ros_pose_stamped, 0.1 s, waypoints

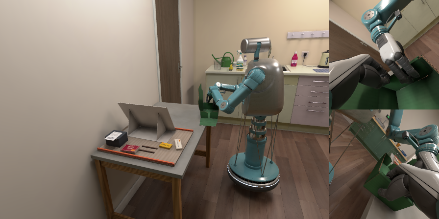R 409 -114 43, 8 24 -97, -4 97 24, 5, tips 15 38 123, 21 57 124, 4 59 125. L 470 -100 89, 24 -16 -96, -32 92 -23, 0, tips 14 -42 124, 22 -50 125, 4 -49 125. Base. Camera 131 1803 771, 37 -85 -37, -93 -37 -6
right_pose: {position: {x: 0.4086, y: -0.1137, z: 0.0425}, orientation: {x: -0.014, y: 0.992, z: 0.120, w: 0.043}}
right_gripper: {position: 0.0055}
right_thumb: {thumb_x: 0.0146, thumb_y: 0.0377, thumb_z: 0.1231}
right_index: {index_x: 0.0213, index_y: 0.0573, index_z: 0.1244}
right_middle: {middle_x: 0.0044, middle_y: 0.0590, middle_z: 0.1248}
left_pose: {position: {x: 0.4695, y: -0.1001, z: 0.0886}, orientation: {x: -0.176, y: 0.973, z: -0.101, w: 0.107}}
left_gripper: {position: 0.0000}
left_thumb: {thumb_x: 0.0144, thumb_y: -0.0415, thumb_z: 0.1238}
left_index: {index_x: 0.0216, index_y: -0.0503, index_z: 0.1254}
left_middle: {middle_x: 0.0041, middle_y: -0.0486, middle_z: 0.1249}
base: {forward: 0.0000, left: 0.0000, turn_left: 0.000}

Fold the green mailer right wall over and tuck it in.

right_pose: {position: {x: 0.4083, y: -0.1133, z: 0.0426}, orientation: {x: -0.014, y: 0.992, z: 0.122, w: 0.043}}
right_gripper: {position: 0.0010}
right_thumb: {thumb_x: 0.0166, thumb_y: 0.0446, thumb_z: 0.1211}
right_index: {index_x: 0.0208, index_y: 0.0503, index_z: 0.1217}
right_middle: {middle_x: 0.0047, middle_y: 0.0539, middle_z: 0.1218}
left_pose: {position: {x: 0.4687, y: -0.0953, z: 0.0696}, orientation: {x: -0.176, y: 0.975, z: -0.088, w: 0.102}}
left_thumb: {thumb_x: 0.0149, thumb_y: -0.0429, thumb_z: 0.1230}
left_index: {index_x: 0.0211, index_y: -0.0454, index_z: 0.1236}
left_middle: {middle_x: 0.0041, middle_y: -0.0474, middle_z: 0.1243}
base: {forward: 0.0001, left: 0.0001, turn_left: 0.000}
